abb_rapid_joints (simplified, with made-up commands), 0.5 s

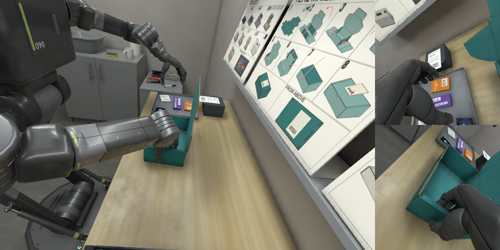R joints 62 43 -82 90 98 -51 -52, 441 -122 856, 0 1 -100, 6 100 1, 11, tips 16 34 124, 21 61 125, 4 60 124, -13 59 121, -27 59 109. L joints 64 53 -69 126 36 -94 82, 448 222 1008, 7 2 -100, -95 -30 -8, 79, tips 15 0 124, 21 -93 126, 4 -94 125, -12 -94 122, -28 -95 107. Torso joints 360. Base. Camera 478 -584 1303, 7 83 -55, 99 0 13
T_ROB_R: MoveAbsJ [61.7,43.0,-82.3,89.6,98.4,-51.1,-52.3], v10, fine, tool0;
T_ROB_R: g_MoveTo 11.0;
T_ROB_R: Set_thumb [15.5,34.3,123.8];
T_ROB_R: Set_index [21.4,60.8,124.5];
T_ROB_R: Set_middle [4.3,59.9,123.9];
T_ROB_R: Set_ring [-12.7,59.3,120.5];
T_ROB_R: Set_little [-27.3,59.1,109.1];
T_ROB_L: MoveAbsJ [64.3,53.4,-69.2,126.3,35.9,-93.9,81.8], v10, fine, tool0;
T_ROB_L: g_MoveTo 78.6;
T_ROB_L: Set_thumb [14.8,0.2,124.4];
T_ROB_L: Set_index [20.8,-93.3,125.5];
T_ROB_L: Set_middle [4.0,-93.5,124.9];
T_ROB_L: Set_ring [-12.3,-93.5,121.6];
T_ROB_L: Set_little [-27.7,-95.0,107.0];
Set_torso [359.6];
Set_base [0.0,0.0,0.0];

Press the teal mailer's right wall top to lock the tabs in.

T_ROB_R: MoveAbsJ [67.1,48.8,-80.2,97.0,101.0,-56.3,-48.4], v150, fine, tool0;
T_ROB_R: g_MoveTo 29.8;
T_ROB_R: Set_thumb [15.5,24.0,123.9];
T_ROB_R: Set_index [21.3,69.6,125.5];
T_ROB_R: Set_middle [4.1,69.1,124.9];
T_ROB_R: Set_ring [-12.7,69.3,121.6];
T_ROB_R: Set_little [-27.3,71.8,109.3];
T_ROB_L: MoveAbsJ [64.4,53.3,-69.1,126.4,36.0,-94.0,81.8], v10, fine, tool0;
T_ROB_L: g_MoveTo 78.5;
T_ROB_L: Set_thumb [14.9,0.1,124.4];
T_ROB_L: Set_index [20.8,-93.5,125.5];
T_ROB_L: Set_middle [4.0,-93.7,124.9];
T_ROB_L: Set_ring [-12.2,-93.7,121.6];
T_ROB_L: Set_little [-27.7,-95.2,107.2];
Set_torso [358.7];
Set_base [-0.2,-0.2,0.0];
